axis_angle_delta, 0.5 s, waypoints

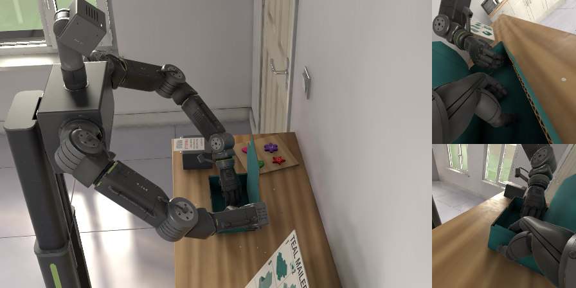R 445 -70 27, -44 3 -90, -5 100 5, 4, tips 14 36 103, 17 52 103, 4 53 103, -11 57 102, -23 58 92. L 467 73 15, -1 -1 -100, -21 98 -1, 42, tips 12 -12 104, 17 -65 105, 3 -67 105, -11 -66 102, -23 -68 92. Base. Camera 363 -1424 1397, 4 80 -60, 100 -6 -2

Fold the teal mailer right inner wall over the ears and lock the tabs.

right position: -0.2 0.3 -1.1; rotation: 0.20 0.91 -0.36 3.9; gripper: 0.0; thumb: 0.4 3.2 -2.1; index: 0.0 -0.9 -0.3; middle: 0.0 0.0 -0.1; ring: 0.0 0.1 0.0; little: 0.1 0.0 0.0
left position: -0.2 0.1 -1.2; rotation: 0.56 0.83 0.00 0.8; gripper: 2.5; thumb: 0.1 -1.0 -0.1; index: 0.0 -0.1 0.0; middle: 0.0 -0.3 0.2; ring: 0.0 0.0 0.1; little: 0.0 -0.1 0.0
